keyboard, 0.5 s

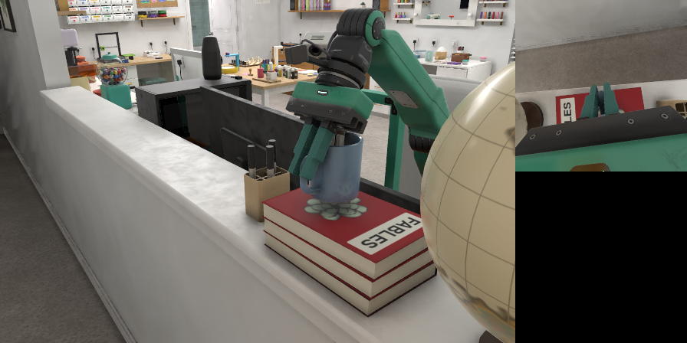R 56 224 564, -42 83 -38, -67 0 74, 11. Camera 389, -1 37 93, 100 4 0

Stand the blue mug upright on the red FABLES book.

> a1 f19 z29
